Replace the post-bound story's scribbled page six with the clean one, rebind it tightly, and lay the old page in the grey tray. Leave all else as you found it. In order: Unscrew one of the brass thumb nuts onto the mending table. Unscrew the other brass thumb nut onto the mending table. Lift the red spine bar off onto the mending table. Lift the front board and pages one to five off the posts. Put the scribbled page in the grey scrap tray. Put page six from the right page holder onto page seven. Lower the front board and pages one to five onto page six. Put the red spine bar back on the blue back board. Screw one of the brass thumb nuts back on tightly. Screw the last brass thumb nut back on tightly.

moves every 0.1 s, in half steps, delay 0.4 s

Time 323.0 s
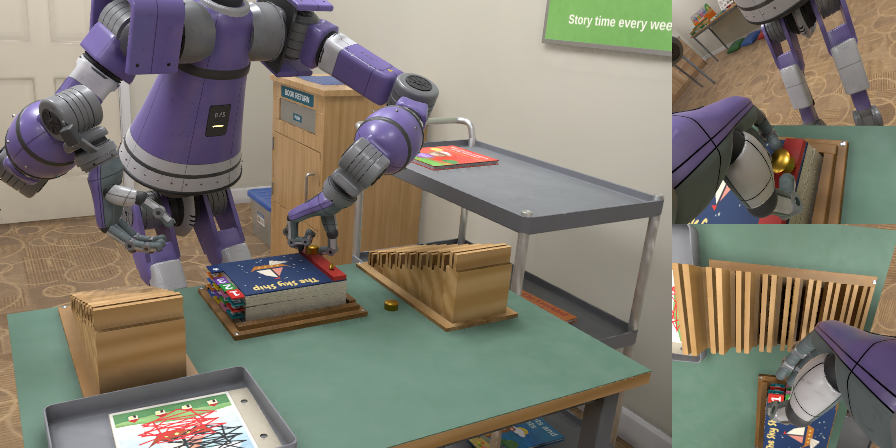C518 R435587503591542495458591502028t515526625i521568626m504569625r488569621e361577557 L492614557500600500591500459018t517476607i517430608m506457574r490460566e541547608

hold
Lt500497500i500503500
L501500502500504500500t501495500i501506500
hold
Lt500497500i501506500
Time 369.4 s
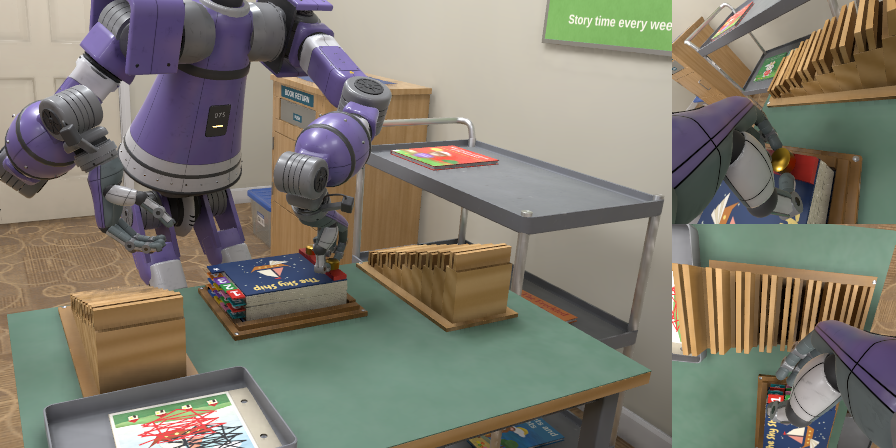C518 R435587503591542495458591502028t515526625i521568626m504569625r488569621e361577557 L501614539499600500472500404018t517476606i517430608m506457574r490460565e515547581

L504500499498378501500
L504502499498380501500
L502502499498382501500
L503500501498388501500
L501498502499432503500
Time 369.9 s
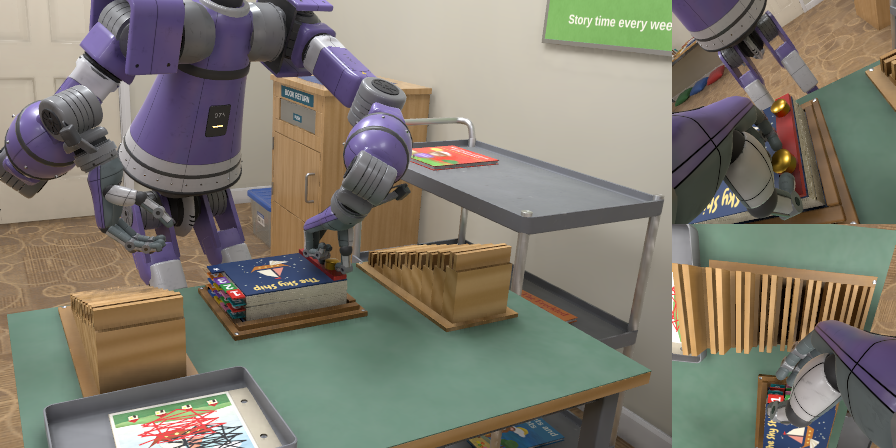C518 R435587503591542495458591502028t515526625i521568626m504569625r488569621e361577557 L501614538500600500565500424018t517476606i517430608m506457574r490460566e522548586

L501498502498472501500
L499500498
hold
Lt500497500i500503500
L501500502500502500500t500495500i500505500
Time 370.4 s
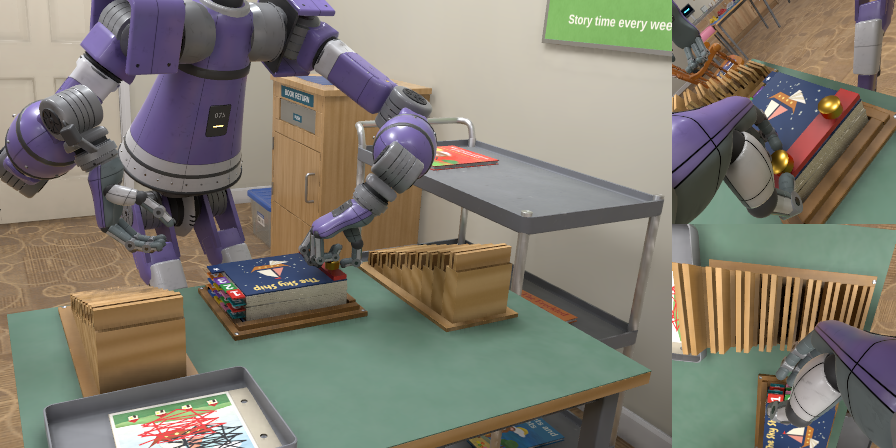C518 R435587503591542495458591502028t515526625i521568626m504569625r488569621e361577557 L502614538500600501600500510018t517476606i517430608m506457574r490460566e537554608

Li500505500
L500500500500502500500t500502500i500505500
L497500499500504500500i501505500
Lt500500499i500501499
L500500500500510500500t501495499i501503498m500500499r500500498
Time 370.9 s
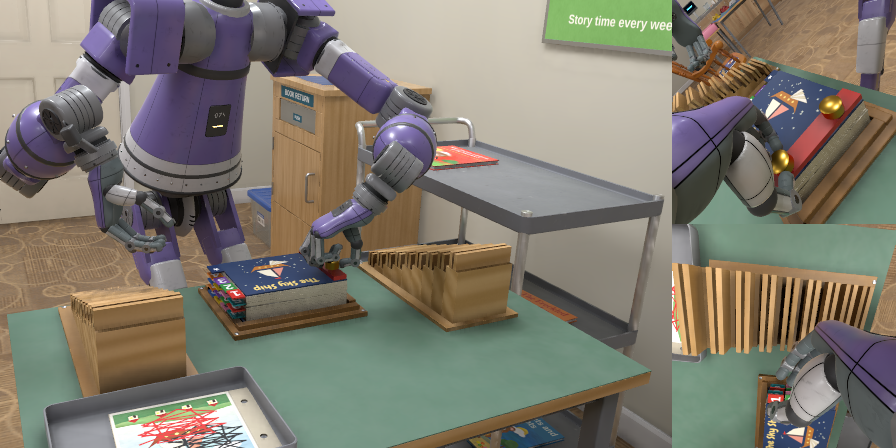C518 R435587503591542495458591502028t515526625i521568626m504569625r488569621e361577557 L502614538500600500599500512014t517474606i517433608m506457574r490460566e538554609

L501500502500550500500t501491498i501505497m501500497r500500497
L498500501500594500500i501506497
L497500499500616500500t500492498i501508497m500500497r500500497
L498500501500620500500m500500497r500500497
L498500501499622498500m500500497
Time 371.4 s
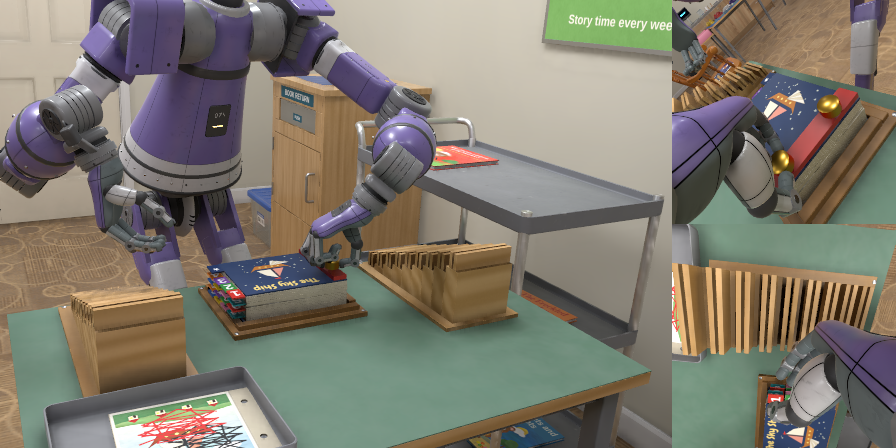C518 R435587503591542495458591502028t515526625i521568626m504569625r488569621e361577557 L502614538500600500600500503012t517473606i518436608m506457573r490460565e537554608

L496500501501620497500m500500497r500499497
L498500501501620497500m500500497
L498500501501622497500
L499500503501622497500t499493496m500500497r500499497
L499500503502620499500e507490501
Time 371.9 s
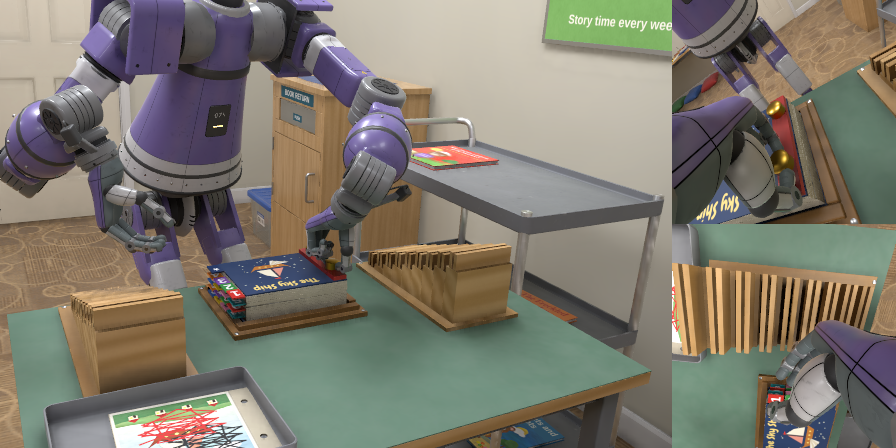C518 R435587503591542495458591502028t515526625i521568626m504569625r488569621e361577557 L501614539499600499552500414010t519472607i518436608m506457568r490460561e522547586

L499502503500620500500e521504515
L500500500500620500500m500499499r500499499
L501500502500618500500
L501500502500622500500
L501500502500622500500
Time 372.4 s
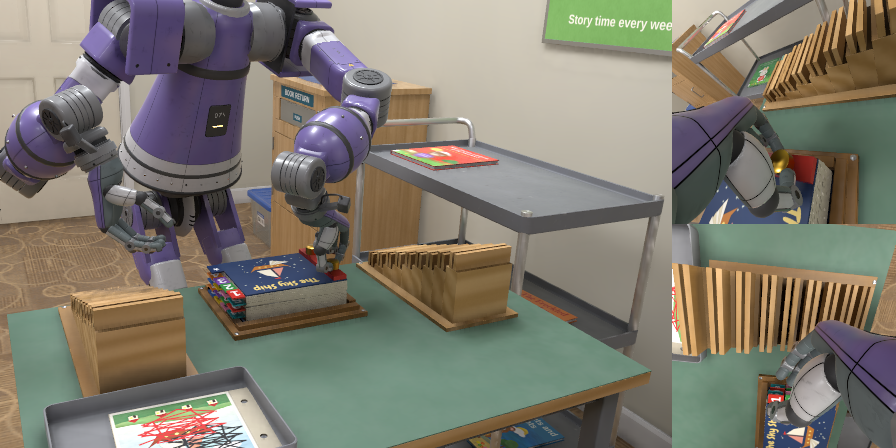C518 R435587503591542495458591502028t515526625i521568626m504569625r488569621e361577557 L502614539500600500446500416010t519472607i518436608m506457564r490458557e516543580

L502500499500620500500
L502500499501616502500e557454540
L500500500501612502500e561474555
L501500502500572500500t498493497i502509496m500499499
L501500502500526500500
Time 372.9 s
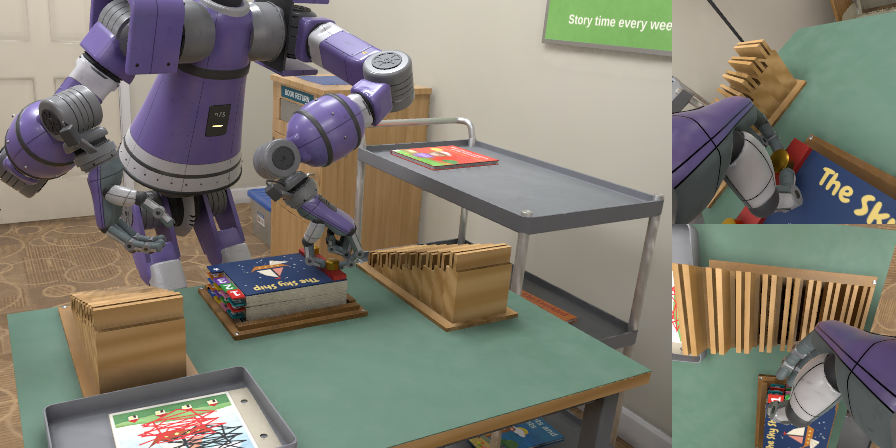C518 R435587503591542495458591502028t515526625i521568626m504569625r488569621e361577558 L502614539500600499401500511011t519472607i518436608m506456563r490457556e527535585

hold
hold
L500500500499496503500t499495498i501507497
Lt499498499i500503499
L500500500500496500500t500501500i500499500
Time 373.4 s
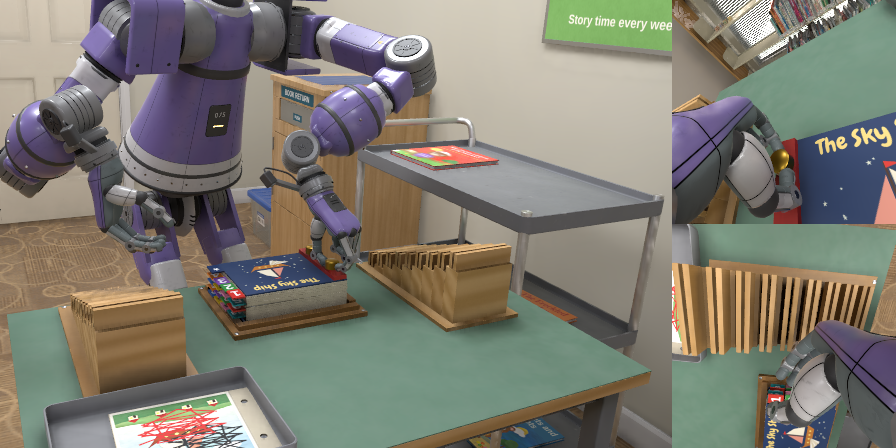C518 R435587503591542495458591502028t515526625i521568626m504569625r488569621e361577557 L502614539501600500428501569011t518471607i518436608m506455562r490457556e537528594

L501500502500488500500t500502500
L500502500500448500500t500502500i500498500
L500502500500406500500t500503500i500498500
L498500501500386500500t499505500i499495499m500501502r500501502
L496500501500380500500m500501505r500501505
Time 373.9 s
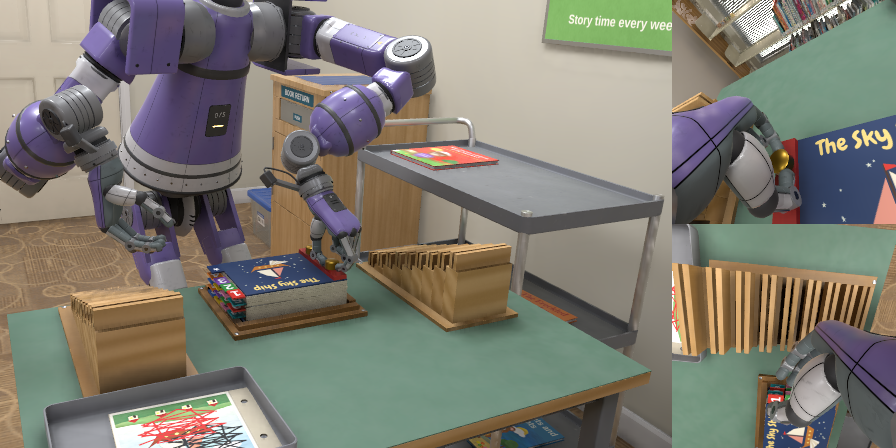C518 R435587503591542495458591502028t515526625i521568626m504569625r488569621e361577557 L502614539500600500426500567012t518472607i518435608m506455562r490457556e537528594

L496500501500380500500t499501499m500501506r500501505e441536466
L496500500500380500500m500500506r500501506
L497498499499382498500m500500506r500501505
L498502501502380499500t500499500m500500505r500501504
L500502500500382500500
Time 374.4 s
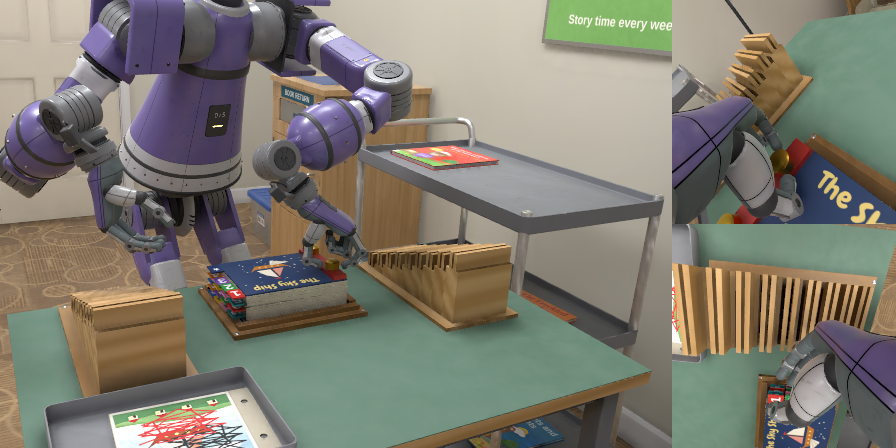C518 R435587503591542495458591502028t515526625i521568626m504569625r488569621e361577557 L502614539499600500402499482020t517478607i517430608m506456566r490458559e527539587

L499502498500382500500m500500502e484504493
L501500497499382498500r500500501e503492497
L500498496499382498500
L501500497498380501500e544498528
L502502499498380501500
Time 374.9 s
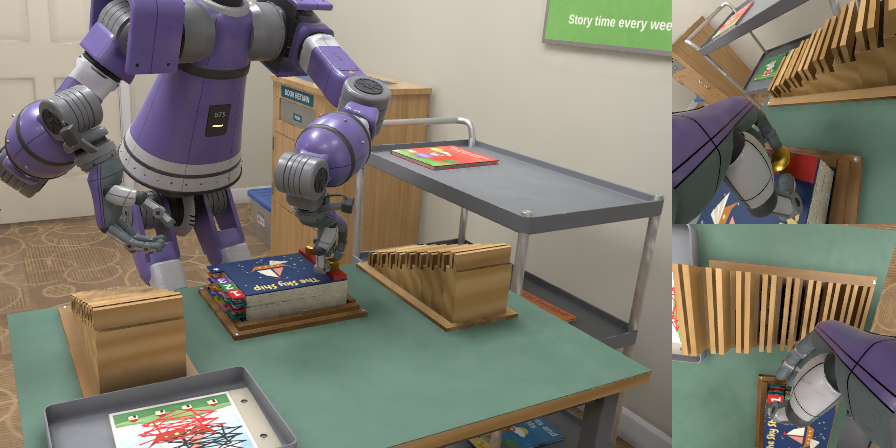C518 R435587503591542495458591502028t515526625i521568626m504569625r488569621e361577558 L501614539499600500472500404019t517477606i517429607m506456573r490460565e515547582

L504500499500382500500
L503502501500382500500
L504500499498382501500i500501500
L503500501498388501500
L501498502498432501500
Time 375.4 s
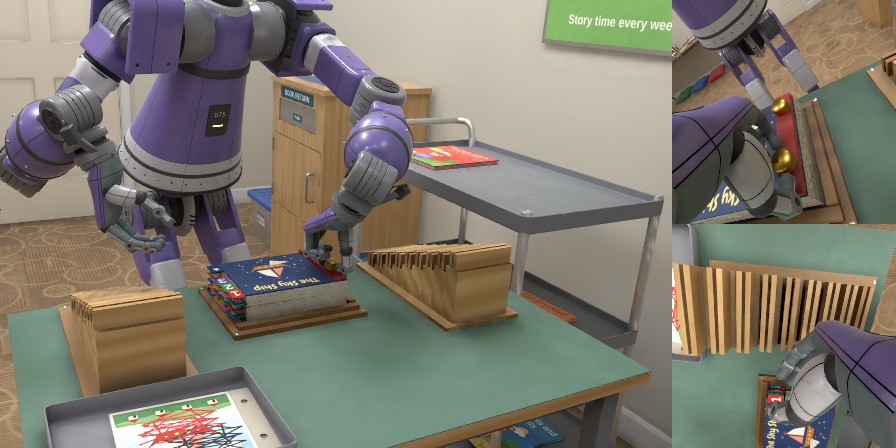C518 R435587503591542495458591502028t515526625i521568626m504569625r488569621e361577557 L501614538500600500574500432018t517476606i517429607m506456574r490460566e522547586

L500500500498474501500
L499500498
hold
Lt500498500i500503500
Lt500495500i500505500
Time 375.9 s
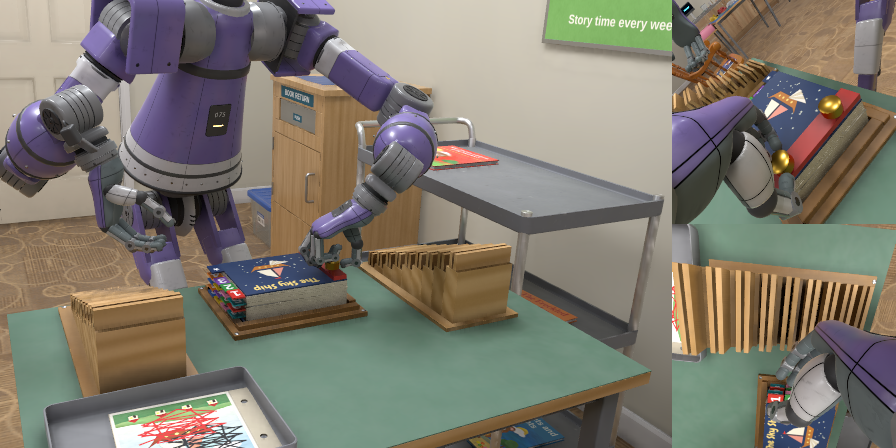C518 R435587503591542495458591502028t515526625i521568626m504569625r488569621e361577558 L501614538500600501599500512018t517476606i517430607m506456574r490460566e538552608

L500502500500502500500t501495500
L500502500500504500500t500499500i500505500
Lt500502500i501505500
L498500501500502500500t500501500i500501500
L500500500500510500500t500496498i500502498m500500499r500500498
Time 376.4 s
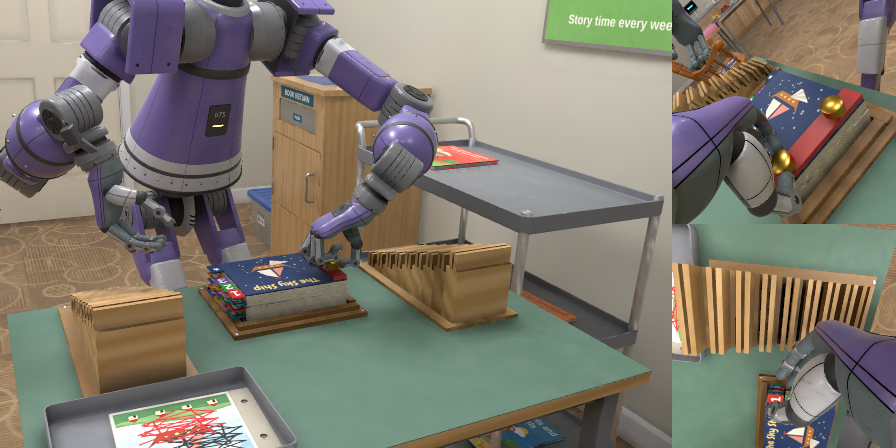C518 R435587503591542495458591502028t515526625i521568626m504569625r488569621e361577558 L502614538500600500599500512014t517474607i517434608m506456574r490460566e538552608

L500500500500552500500t500494498i500503498m500500497r500500497
L498502501500594500500i501504498
L496500500500614500500t500495499i501506498m500500497r500500497
L496498501499620498500t500494498i501507497m500500497r500500497
L496498501499622498500i501508497m500500497
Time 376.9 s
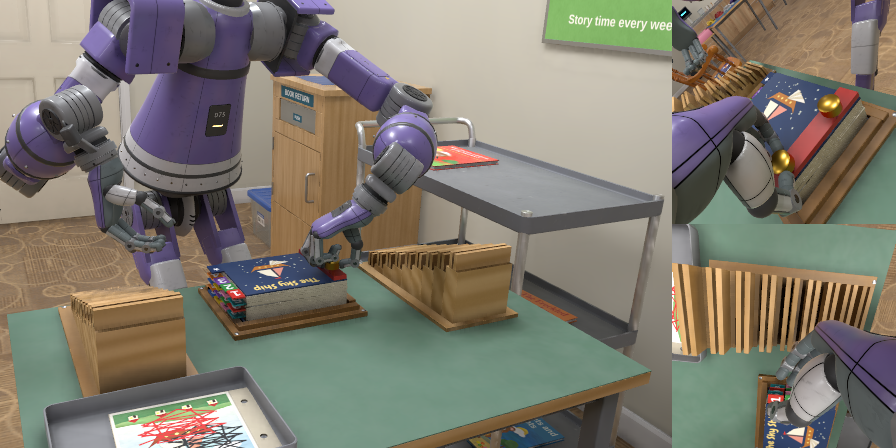C518 R435587503591542495458591502028t515526625i521568626m504569625r488569621e361577558 L502614538500600500600500503012t517473606i518436608m506456574r490460565e537552607

L498500501501622497500t499493497m500500497r500499497
L499498503502622499500m500500497
L499498503502622499500m500500497r500499497
L501500502501622497500
L501500502499620498500m500500497r500499498e509498505
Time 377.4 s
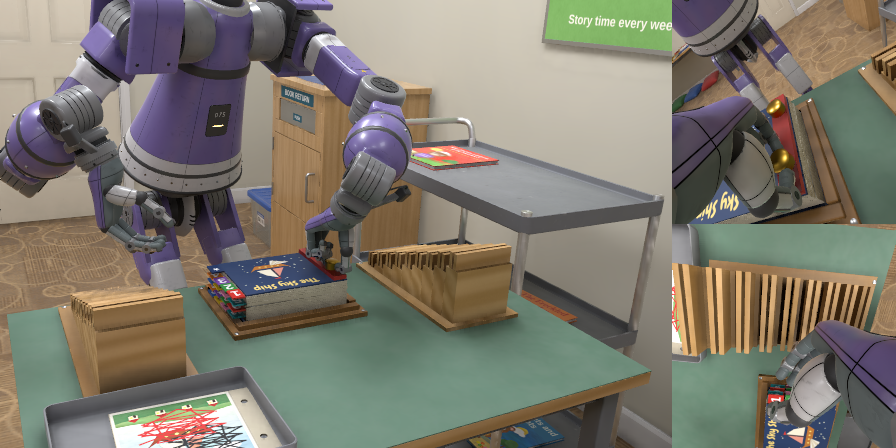C518 R435587503591542495458591502028t515526625i521568626m504569625r488569621e361577557 L501614539500600499561499421011t518472606i518436608m506456569r490460561e522546586

L501500504500622500500e523512519
L500498500500618500500
L502498499499618498500e539454506
L502500499499618498500
L503500501502618499500e550452523
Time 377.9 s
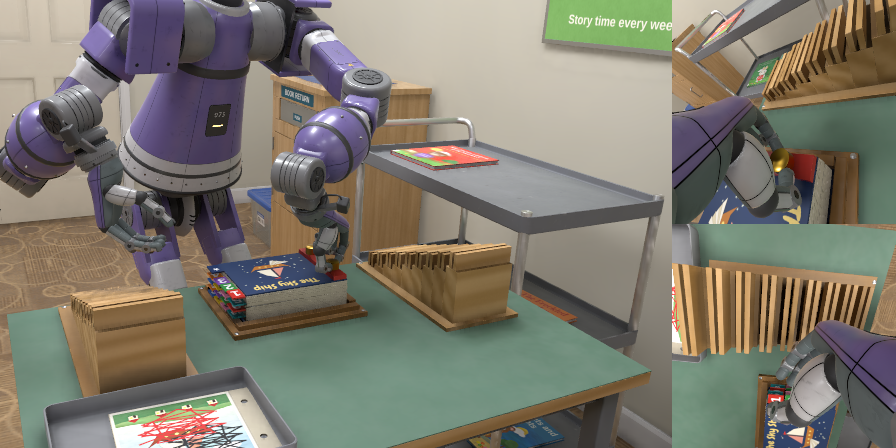C518 R435587503591542495458591502028t515526625i521568626m504569625r488569621e361577558 L501614539500600500446499416010t518471606i518436608m506456564r490458557e516543580

L504500499503620501500
L504500499501618502500e562466546
L502500499500608500500e560474553
L502498499500570500500
hold
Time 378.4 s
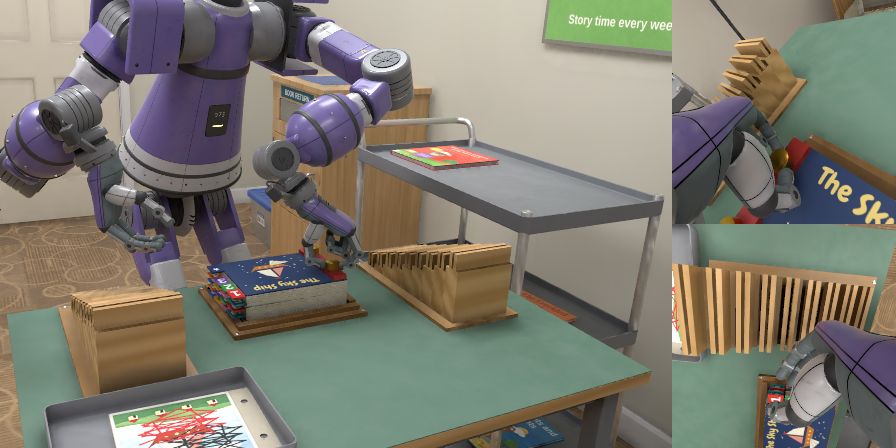C518 R435587503591542495458591502028t515526625i521568626m504569625r488569621e361577558 L502614539500600500400500500010t518471606i517436608m506456563r490458557e526534585

hold
hold
hold
hold
L501498497
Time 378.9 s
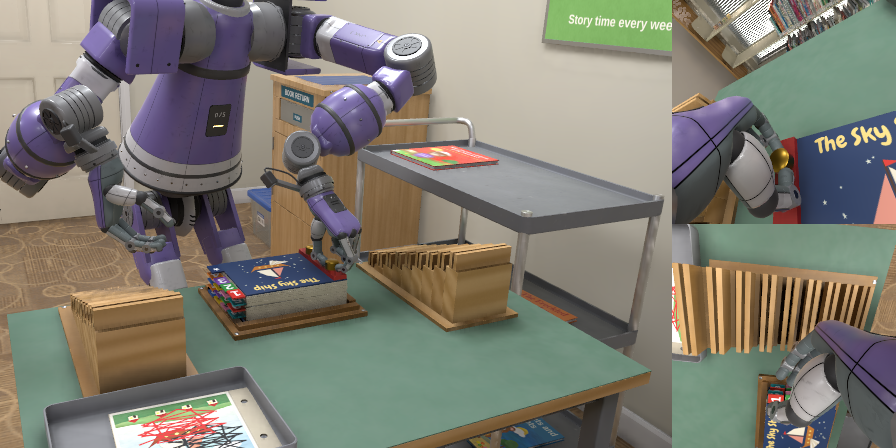C518 R435587503591542495458591502028t515526625i521568626m504569625r488569621e361577557 L502614539500600500427500569010t518471606i517436608m506456563r490458557e537527594

L500498496t500495498i502509495m500499499r500499499
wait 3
Lt500497499i501505498
L499496498500498500500t500499500i500501500
L499498498500496500500t500501500i500499500
L499498498499488498500t500502499i500498499
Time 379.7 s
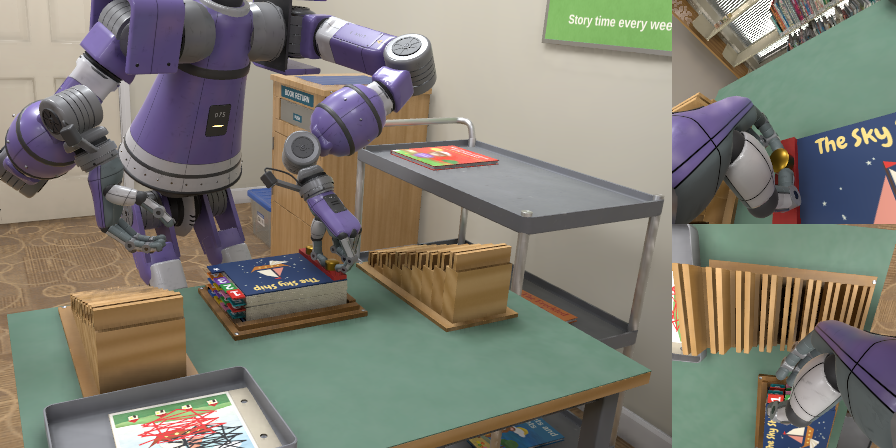C518 R435587503591542495458591502028t515526625i521568626m504569625r488569621e361577557 L502614539500600500427500568011t518471606i518436608m506455562r490457556e537527594

L502500499500448500500t500503499i500498499
L500500500500406500500t500503500i500497500
L498502501500386500500t499504500i499496500
L496502501500380500500
L497502503502380499500t499501500m500501505r500502504e442542469
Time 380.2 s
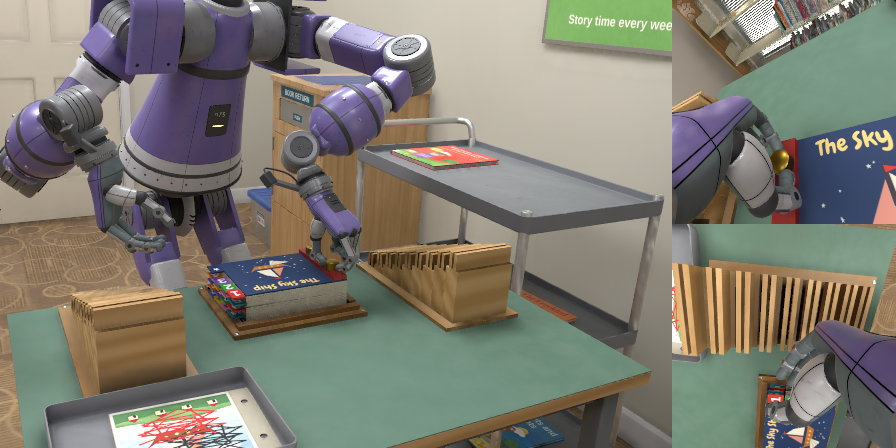C518 R435587503591542495458591502028t515526625i521568626m504569625r488569621e361577557 L502614539500600500424500565013t518473607i518434608m506455562r490457556e537528593

L496500501502380499500t500499500m500501506r500501505
L496498500499382498500m500500506r500501505e451542485
L498500501499382498500m500500506r500501505
L501502502500382500500m500500505r500501505e470518489
L500502500500384500500m500501504r500501504e485496489
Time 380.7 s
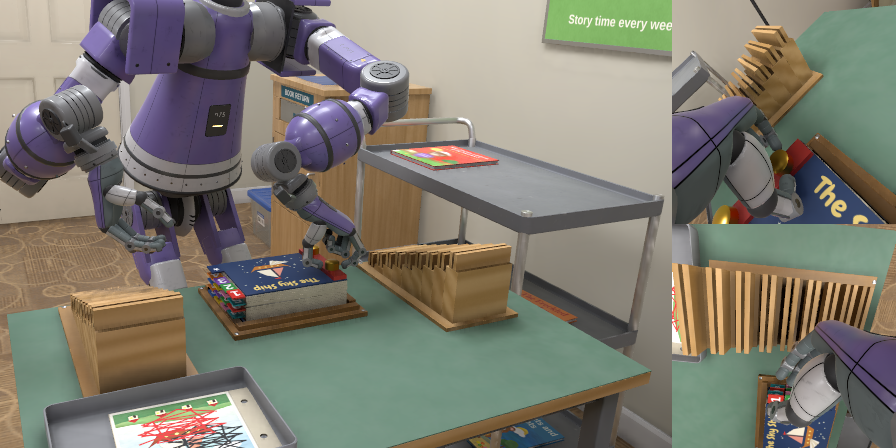C518 R435587503591542495458591502028t515526625i521568626m504569625r488569621e361577557 L502614539499600499402499482020t517478607i517430608m506455562r490457556e523540584

L499500498500382500500
L500500496499380498500m500500501e521494509
L501502497500378500500m500500501
L503500497498380501500
L504500499498380501500
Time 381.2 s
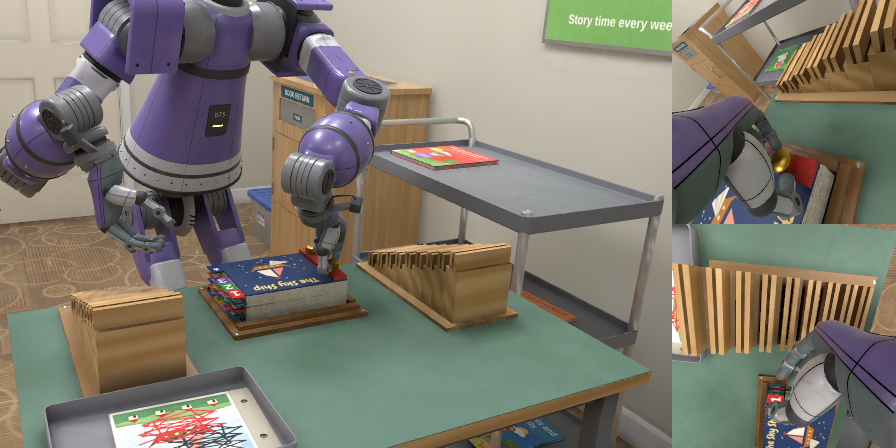C518 R435587503591542495458591502028t515526625i521568626m504569625r488569621e361577558 L501614539500600500482500402018t517476607i517430608m506456573r490459565e514547581

L504500499500380500500
L502500499500380500500
L502500499498392501500
L503498501498430501500
L501498502498474501500
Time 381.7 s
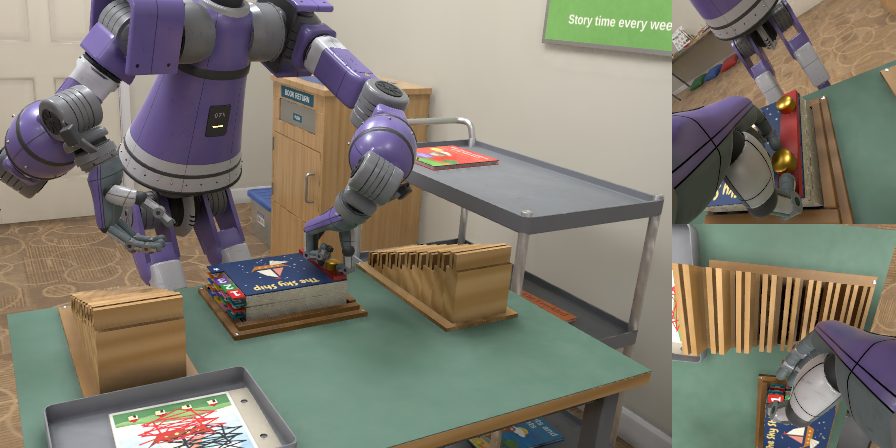C518 R435587503591542495458591502028t515526625i521568626m504569625r488569621e361577557 L501614538500600500580500441018t517476607i517430608m506457574r490459566e525549590

hold
hold
hold
hold
L501502502
